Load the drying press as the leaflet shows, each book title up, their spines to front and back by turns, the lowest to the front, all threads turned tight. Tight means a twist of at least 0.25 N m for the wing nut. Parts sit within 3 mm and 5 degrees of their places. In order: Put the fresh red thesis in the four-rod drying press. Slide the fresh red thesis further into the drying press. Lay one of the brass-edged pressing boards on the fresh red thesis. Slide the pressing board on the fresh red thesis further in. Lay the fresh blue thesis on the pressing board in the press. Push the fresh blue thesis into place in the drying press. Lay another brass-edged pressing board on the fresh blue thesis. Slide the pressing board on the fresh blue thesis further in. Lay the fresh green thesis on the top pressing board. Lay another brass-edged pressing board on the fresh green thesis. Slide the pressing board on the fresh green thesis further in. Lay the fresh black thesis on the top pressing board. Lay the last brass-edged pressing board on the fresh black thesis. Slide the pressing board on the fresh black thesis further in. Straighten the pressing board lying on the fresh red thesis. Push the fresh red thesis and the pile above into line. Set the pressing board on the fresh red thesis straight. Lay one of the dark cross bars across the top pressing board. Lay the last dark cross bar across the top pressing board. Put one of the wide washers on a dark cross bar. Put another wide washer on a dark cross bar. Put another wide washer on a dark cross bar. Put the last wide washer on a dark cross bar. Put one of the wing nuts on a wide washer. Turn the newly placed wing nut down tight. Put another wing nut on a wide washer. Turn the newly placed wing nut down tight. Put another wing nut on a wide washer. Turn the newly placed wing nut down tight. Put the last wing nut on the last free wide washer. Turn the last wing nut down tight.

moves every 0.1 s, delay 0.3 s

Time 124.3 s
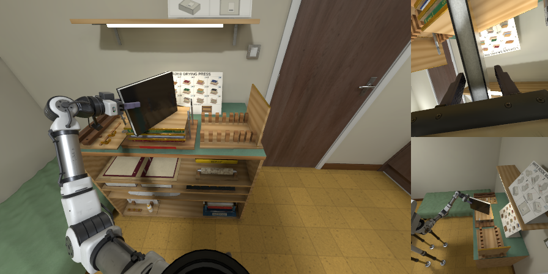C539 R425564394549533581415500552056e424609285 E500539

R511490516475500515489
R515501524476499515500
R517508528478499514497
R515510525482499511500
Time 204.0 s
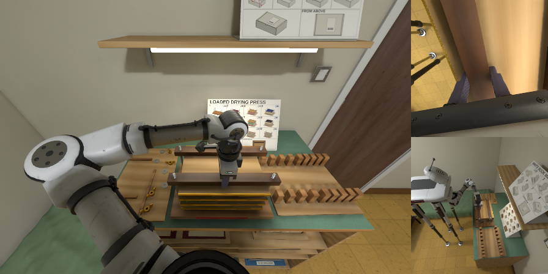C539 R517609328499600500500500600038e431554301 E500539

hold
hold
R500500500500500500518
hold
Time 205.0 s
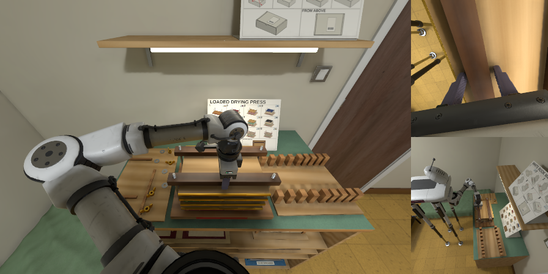C539 R517609327500600499500501600056e431554300 E500539

R494470503
R485462510
R470466520500500500496
R456481530
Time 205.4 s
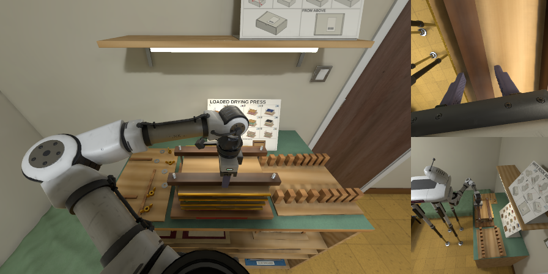C539 R517604327500600499500501600056e431553300 E500539

R445495536500500500493e482514478
R442499538e485500473
R441499539500500500500e489494476
R442498539e493499485
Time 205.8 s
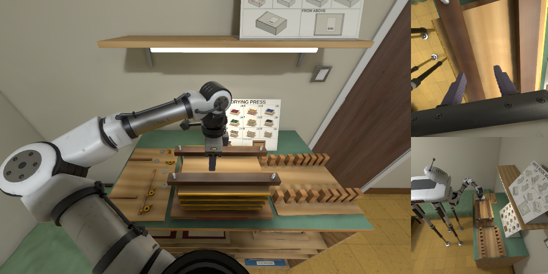C539 R504593336500600499500501600048e428553294 E500539

R442499539500500500495e495505493
R442500539e497508499
R442502540500500500497e501497501
R444506541e505493505
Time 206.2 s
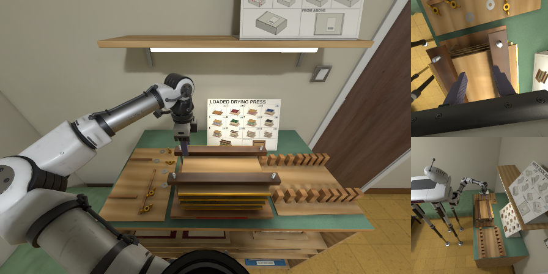C539 R480592352501600499500501600044e423553286 E500539

R449515544501500501500e507500513
R457527545e508513523
R466539546501501501500e510520529
R472546545
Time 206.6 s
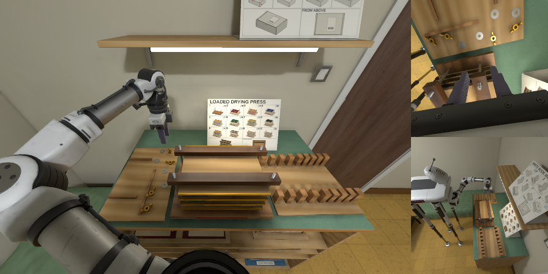C539 R457593368502600498500502600041e423553286 E500539

R477550544
R480552543
R484553541e522527533
R489553536e523524529
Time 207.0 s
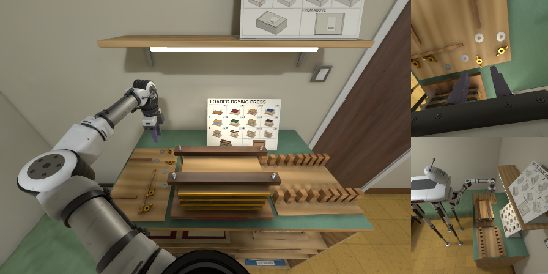C539 R444609386502600499501501600041e427560296 E500539

R493545528
R497535519
R500522512
hold
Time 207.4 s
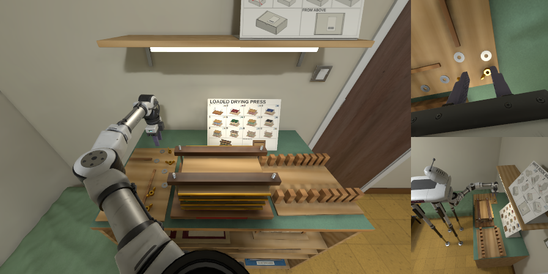C539 R437630401502600499501501600041e435571310 E500539

R500503502
R500500500
hold
R500502500
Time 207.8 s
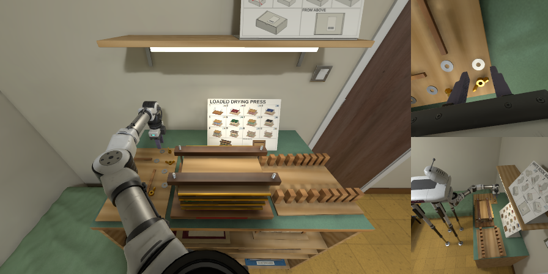C539 R437637405501600499501501600041e440577315 E500539

R500510499
R501519498
R501524498
R500524499
R500519499
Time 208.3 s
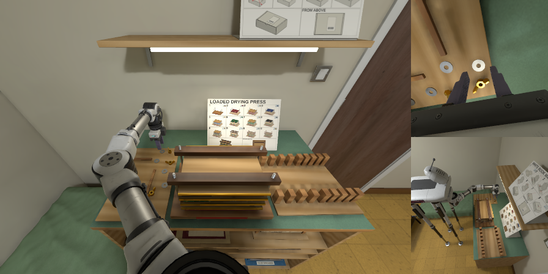C539 R437640405501600499501500600041e439578315 E500539

R500513499
R500506500
R500502500
hold
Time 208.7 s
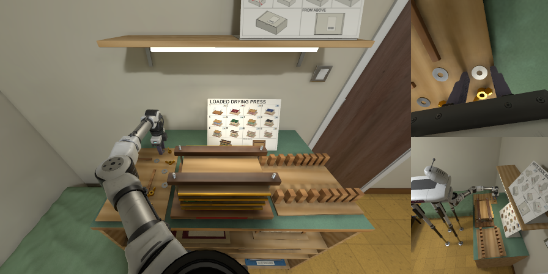C539 R437648404501600499501501600041e439583314 E500539

R500502500499500500493
hold
hold
R500502500500500500500
R500502499500500500493
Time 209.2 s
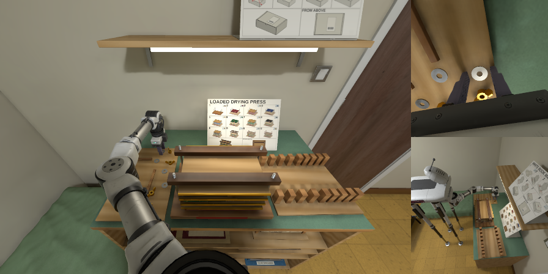C539 R437649404501600500501500600040e439584314 E500539

hold
R500502500499500500493
hold
R500502500499500500493
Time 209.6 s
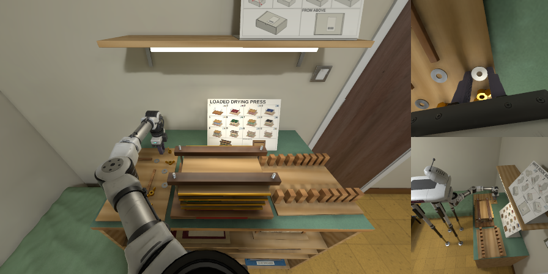C539 R437649404501600500501500600029e439584314 E500539

hold
hold
R500490499500500500500e498491500
R500476497
R500457490
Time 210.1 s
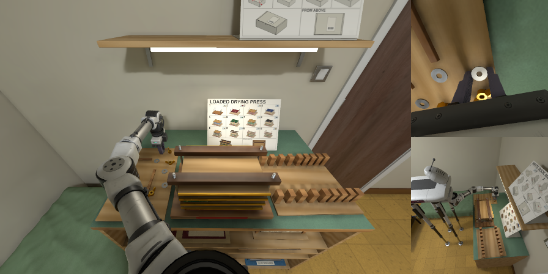C539 R437649404501600499501501600029e439584314 E500539

R500446480
R500439473e479467475
R501438469e480465472
R507439467e483466472
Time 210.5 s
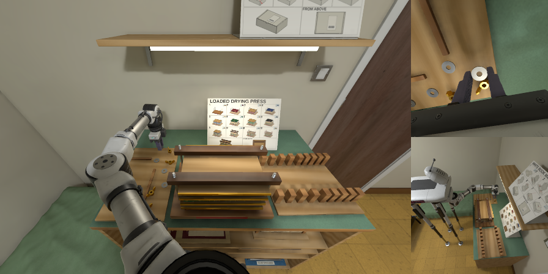C539 R437637401501600500501500600029e437578312 E500539

R515442465e486469473
R528448464e489473474
R538454465e493475478
R548461467e497477484
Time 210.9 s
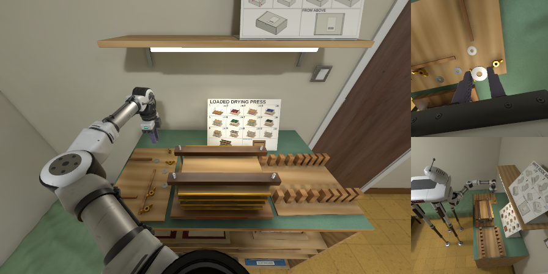C539 R439613389501600500501500600029e429565301 E500539

R555468470e501480491
R562479476e506485501
R567489483e511489511
R571497489e516491519
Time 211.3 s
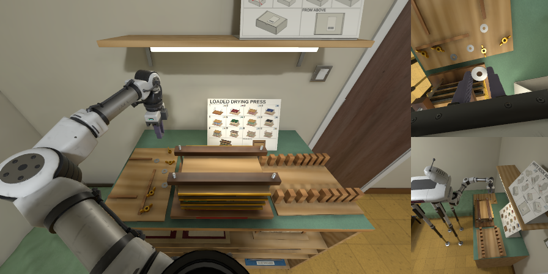C539 R455595375500600500501500600029e425555292 E500539

R572500493500500499500e520492525
R572502494e523493527
R571502494e527492529
R571503493e531492530
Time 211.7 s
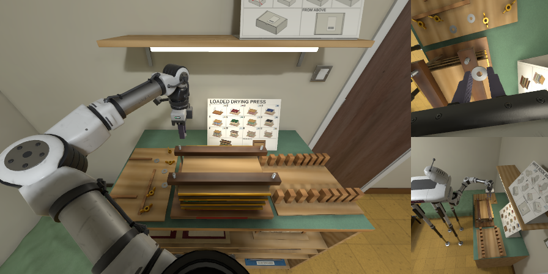C539 R481590368500600499501501600029e429549295 E500539

R571502493e534493531
R571502493e538494531
R570502494e542494530
R570502494e545506533
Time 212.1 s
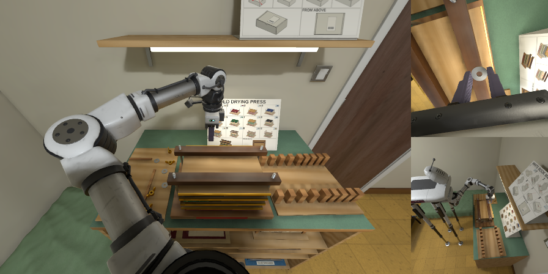C539 R510592366500600499501501600029e440546306 E500539

R570502494e547512533
R566505496e548509528
R559506498e547503521
R546506499e537502514
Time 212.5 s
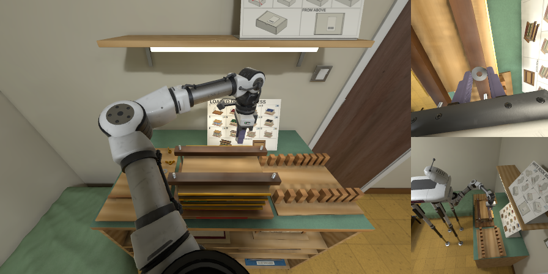C539 R539592363501600499501501600029e457544319 E500539

R532505499e526502509
R516503500
hold
hold
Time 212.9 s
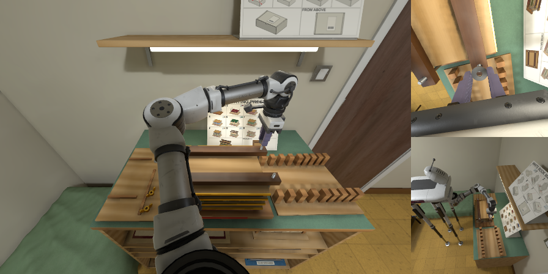C539 R561594362500600499501501600029e476547329 E500539

hold
R500500500
hold
R498501500
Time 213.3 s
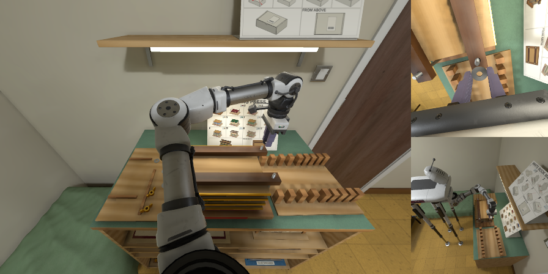C539 R563595362501600499501501600029e479547330 E500539

R496502499
R495503499
R495503500
R495503500
R495504499
R496504499
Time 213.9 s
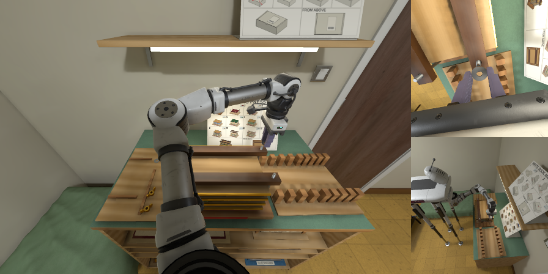C539 R562596362501600499501501600029e478548330 E500539

R498505500
R499506501
R500506500
R500506500
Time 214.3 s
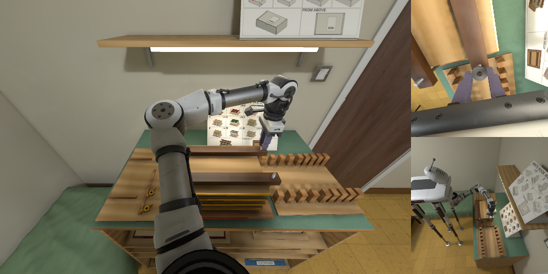C539 R560597362501600499501501600029e476549330 E500539

R500506500
R500506500
R500506500
R500506500
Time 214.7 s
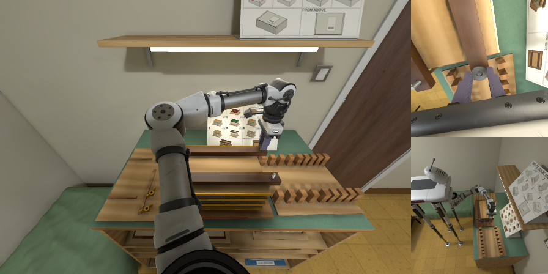C539 R560600362501600499501501600029e476550330 E500539

R500506500
R500506500e498499499
R500505500
R500503500
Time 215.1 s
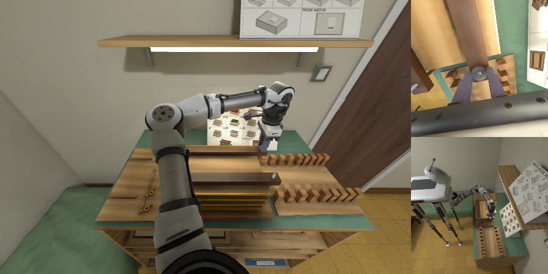C539 R560602362501600499501501600029e475551330 E500539

hold
hold
R500500500
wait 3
R500500500500500500510
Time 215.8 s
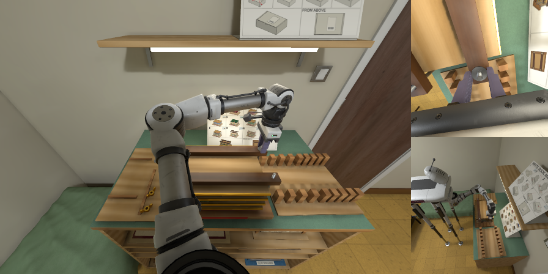C539 R560604362501600499501501600029e475551330 E500539

hold
hold
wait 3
R500496501
R500486500
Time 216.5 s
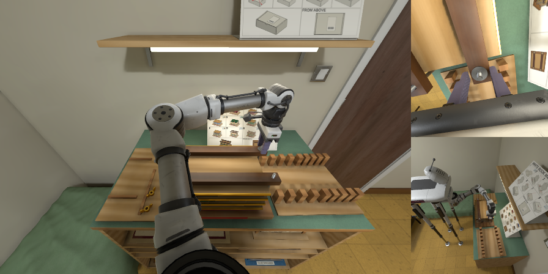C539 R560604362501600499501501600039e475551330 E500539

R493477499
R475474497e480487488
R456477496e463489482
R441485495e451495476
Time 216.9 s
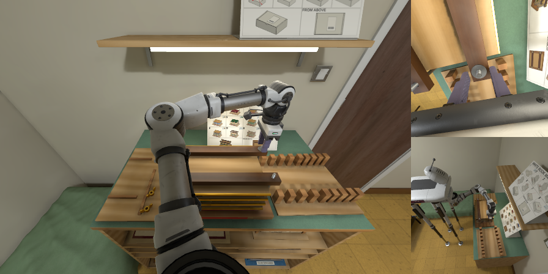C539 R560600362501600499501501600039e475550330 E500539

R435493494e446501472
R432498494e447505469
R432497494e450505466
R431498494e453508464
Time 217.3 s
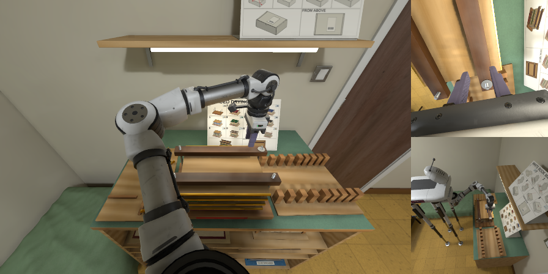C539 R541592360501600500501500600039e463546324 E500539

R432498494e457508462
R432499494e460511461
R432500493e464510459
R432500493e468511459
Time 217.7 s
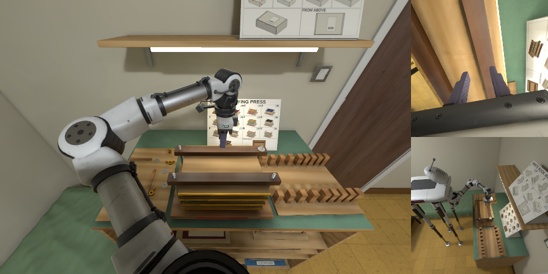C539 R514591358501600500501500600039e442549310 E500539

R432501493e473503456
R432501494e479494455
R433504493e482498458
R436513492e483509463
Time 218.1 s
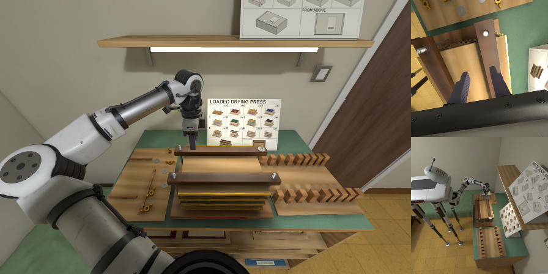C539 R486591355501600500501500600039e427553293 E500539

R442528492e483522468
R453544492e485528473
R466556491e488531478
R480562492e491532484
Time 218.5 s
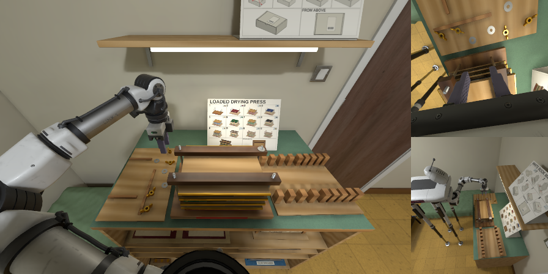C539 R460595352501600500501500600039e418554276 E500539

R492563493e494533491
R506558496e497530499
R515549498e499522503
R518536499500501500500
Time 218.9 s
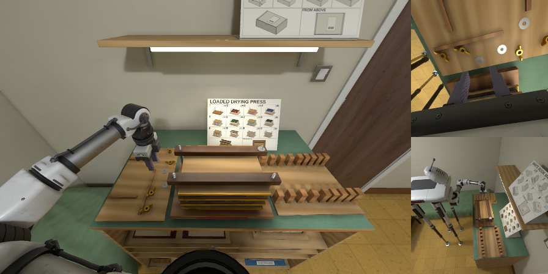C539 R447617349501600500501500600039e413566266 E500539

R514522499
R507510500
hold
hold
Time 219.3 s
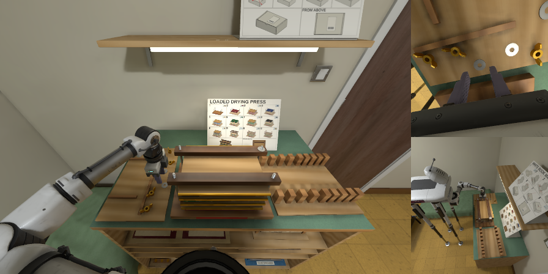C539 R452636348501600499502501600039e412576266 E500539

hold
R500509499
R500519499
R500525499
R500524500
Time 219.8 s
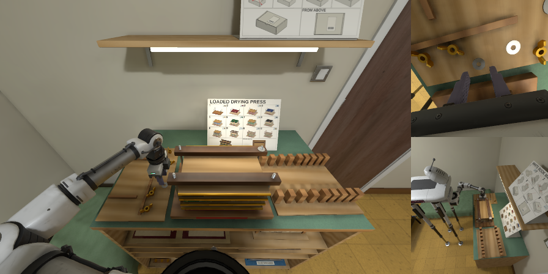C539 R453637348501600500502500600039e412578267 E500539

R500519500
R500513500
R500506500
hold
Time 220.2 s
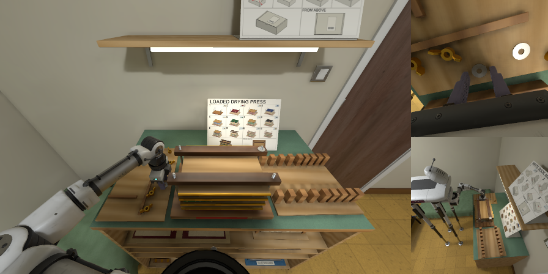C539 R453647348501600499502501600039e413583267 E500539

hold
R500502500500500500493
hold
hold
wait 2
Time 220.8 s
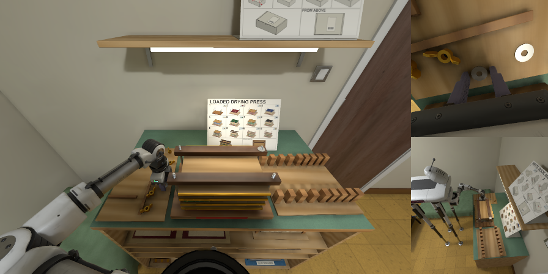C539 R453649348501600500502500600039e413584267 E500539

R500502499499500500493
hold
R500502500500500500493
hold
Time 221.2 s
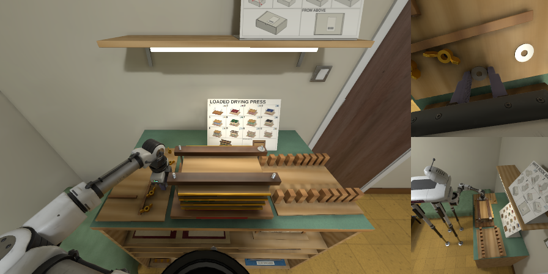C539 R453649348501600500502500600029e413584267 E500539

R500502500499500500493
hold
hold
R500489500e499491499
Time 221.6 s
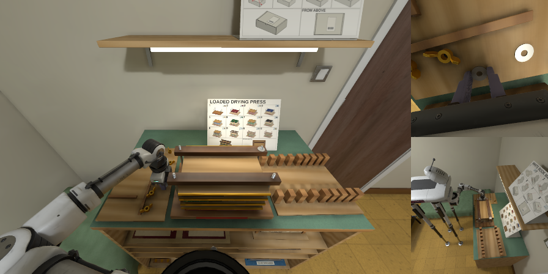C539 R453649348501600500502500600029e413584267 E500539

R499475500e499485499
R495455500
R491444499
R488435500e500465494
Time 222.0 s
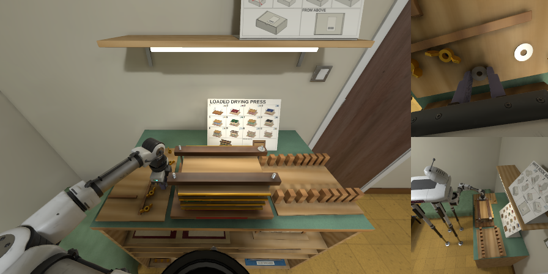C539 R453646348501600499502501600029e413583267 E500539

R489432499e502464496
R498430497e504463498
R510432494e506465501
R527440491500500500500e508467506
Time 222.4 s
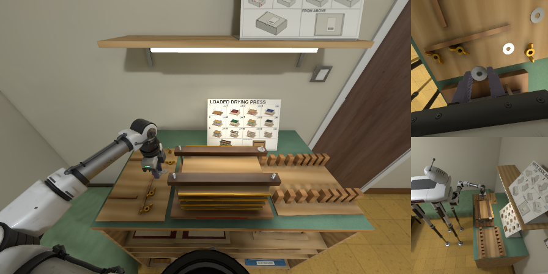C539 R450623348501600499502501600029e412573266 E500539

R543451488e509471510
R557469487e510475515
R565484487e511480521
R569495487e514483527
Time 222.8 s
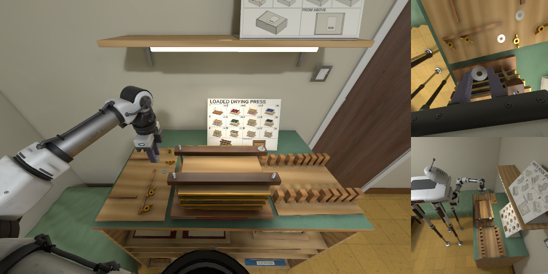C539 R456597345501600500502500600029e415558266 E500539

R570500487500500499500e516484531
R570503487e520483534
R571503487e524486540
R571503487e528497549
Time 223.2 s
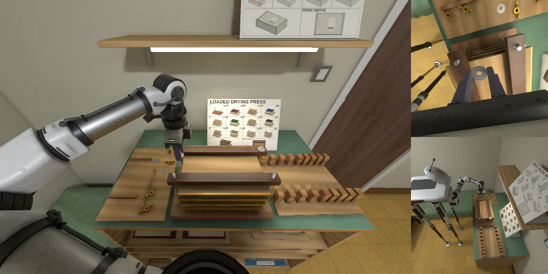C539 R482590339500600499502501600029e419549274 E500539

R571503488e533501554
R570503488e540505557
R570502488
R570502488e552503551
